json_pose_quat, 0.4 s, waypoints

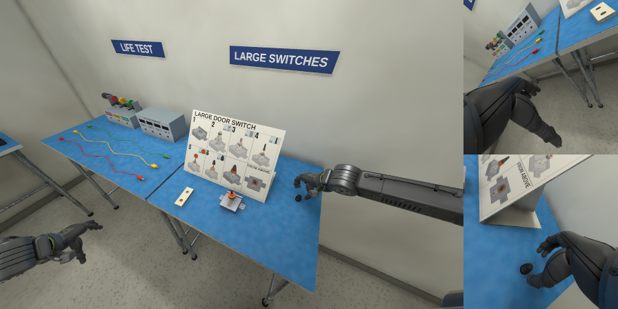R 463 -359 61, -1 0 -100, 100 9 -1, 44, tips 12 11 105, 20 67 105, 5 67 105, -9 34 55, -18 33 50. L 416 386 35, -1 0 -100, -100 0 1, 81, tips 13 10 103, 18 -89 104, 3 -90 105, -11 -90 102, -24 -88 86. Base. Head -10 40. Camera 150 -28 569, 75 -13 -65, -17 -99 -1
{"right": {"position": [0.463, -0.359, 0.061], "rotation": [0.003, -0.676, -0.737, 0.001], "gripper": 0.044, "thumb": [0.012, 0.011, 0.105], "index": [0.020, 0.067, 0.105], "middle": [0.005, 0.067, 0.105], "ring": [-0.009, 0.034, 0.055], "little": [-0.018, 0.033, 0.050]}, "left": {"position": [0.416, 0.386, 0.035], "rotation": [0.002, 0.707, -0.707, -0.002], "gripper": 0.081, "thumb": [0.013, 0.010, 0.103], "index": [0.018, -0.089, 0.104], "middle": [0.003, -0.090, 0.105], "ring": [-0.011, -0.090, 0.102], "little": [-0.024, -0.088, 0.086]}, "base": [0.000, 0.000, 0.000], "head": [-0.173, 0.698]}

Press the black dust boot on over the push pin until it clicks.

{"right": {"position": [0.465, -0.360, 0.058], "rotation": [0.001, -0.676, -0.736, 0.001], "ring": [-0.008, 0.034, 0.055], "little": [-0.017, 0.033, 0.050]}, "left": {"position": [0.416, 0.386, 0.036]}, "head": [-0.174, 0.698]}
